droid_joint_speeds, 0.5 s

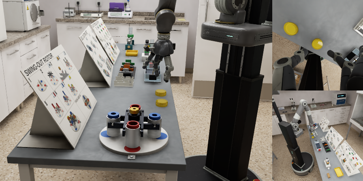R joints 21 31 -1 141 1 10 74, 365 -127 103, 0 0 -100, -21 -98 0, 63, tips 0 -44 176, 30 124 157, 0 42 178, -30 123 158. Torso joints 914. Base. Camera 1330 890 519, -59 -74 -34, -79 62 2

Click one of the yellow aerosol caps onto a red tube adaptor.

[0.01, 0.13, 0.01, -0.02, 0.04, -0.12, 0.02, 0.58, 0.000, 0.000, 0.000, 0.000, 0.000, 0.000, 0.000, 0.000, 0.000, 0.000, 0.000, 0.000, 0.000, 0.000, 0.000, -0.002]
